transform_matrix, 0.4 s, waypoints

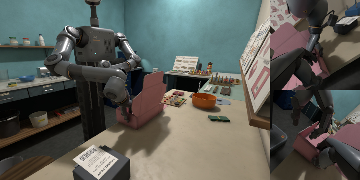R 572 -227 864, 0 0 -100, -5 100 0, 6, tips 17 44 122, 25 66 125, 6 66 124, -14 65 121. L 479 -204 922, 7 -3 -100, -100 -6 -7, 49, tips 17 -14 124, 27 -80 124, 6 -79 124, -16 -80 121. Base. Camera 962 -664 1204, -59 75 -30, 79 62 -1
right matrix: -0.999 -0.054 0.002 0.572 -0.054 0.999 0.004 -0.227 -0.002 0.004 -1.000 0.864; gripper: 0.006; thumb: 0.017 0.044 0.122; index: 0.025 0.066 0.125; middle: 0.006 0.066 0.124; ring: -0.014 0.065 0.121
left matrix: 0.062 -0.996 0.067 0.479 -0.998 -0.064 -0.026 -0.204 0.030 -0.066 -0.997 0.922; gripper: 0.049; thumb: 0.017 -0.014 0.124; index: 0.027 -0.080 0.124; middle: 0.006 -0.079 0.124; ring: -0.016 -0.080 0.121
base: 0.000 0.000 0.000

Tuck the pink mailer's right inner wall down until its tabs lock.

right matrix: -0.998 -0.055 0.001 0.572 -0.055 0.998 0.003 -0.227 -0.002 0.003 -1.000 0.863; gripper: 0.000; thumb: 0.017 0.048 0.121; index: 0.025 0.062 0.123; middle: 0.006 0.065 0.123; ring: -0.014 0.065 0.120
left matrix: 0.062 -0.996 0.067 0.480 -0.998 -0.064 -0.025 -0.203 0.030 -0.066 -0.997 0.907; thumb: 0.017 -0.015 0.124; index: 0.027 -0.079 0.125
